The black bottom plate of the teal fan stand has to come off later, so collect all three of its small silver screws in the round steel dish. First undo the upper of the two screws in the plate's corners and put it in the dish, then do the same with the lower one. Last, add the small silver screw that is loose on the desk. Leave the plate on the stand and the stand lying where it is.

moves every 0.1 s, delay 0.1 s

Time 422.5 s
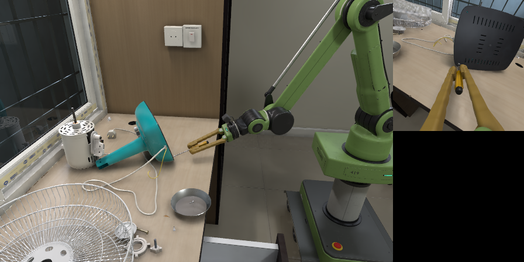C527 R494638478408536483468458585008e642518515

R498500502
R498500501
hold
hold
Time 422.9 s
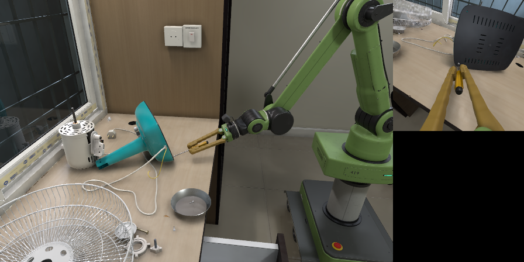C527 R494638478408536483468458585008e642518515

hold
R498501501518492503500
R498502500537485507500
R499503500545482509500
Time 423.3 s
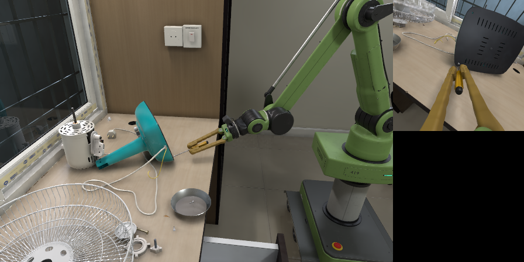C527 R494639478408536483464443574008e642518515

R499503500545482509500
R499502501546482508500
R498502501546482508500
R498502501542483507500
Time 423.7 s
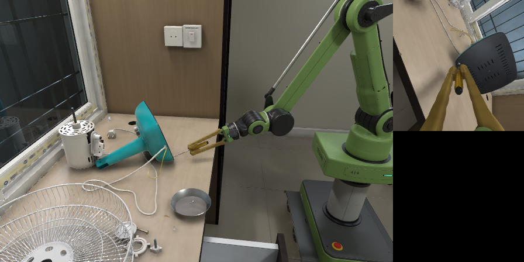C527 R494639478408536484462408513008e641518515

R498502501526489505500
hold
R498501501502499500500
hold
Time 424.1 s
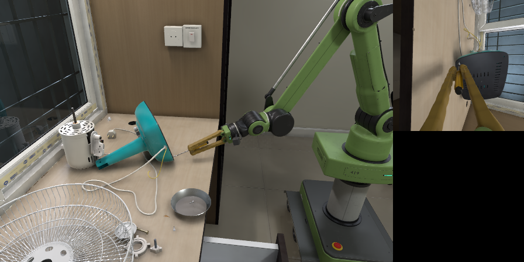C527 R494640478408536483468408479008e641519515

hold
hold
R498501501519492503500
R498502502537485507500
R498502502544483508500
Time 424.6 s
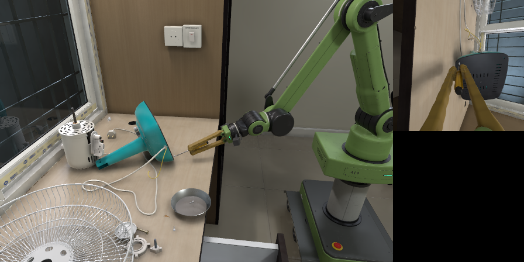C527 R494640478408536483470410469008e641519515

R498502502544483508500
R498502502544482508500
R498501503544482508500
R498501503544483508500
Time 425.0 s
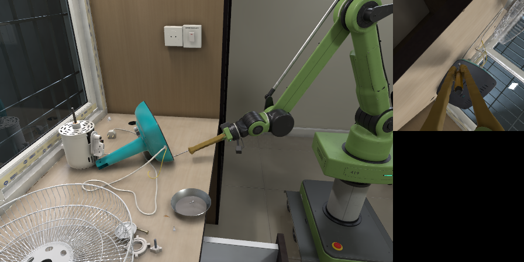C527 R494640478408536483494446416008e641519515

R498500503544483508500
R498500503544483508500
R498500502544483508500
R498500502533487506500
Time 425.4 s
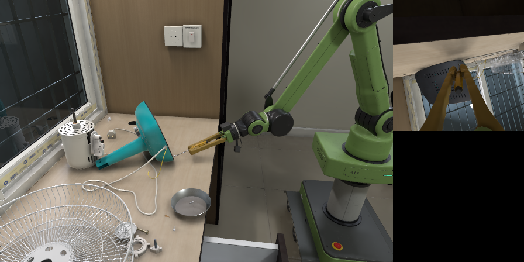C527 R494640479408536483521507402008e641519515

R499500502516494502500
R499500501504498500500
R499500501
hold
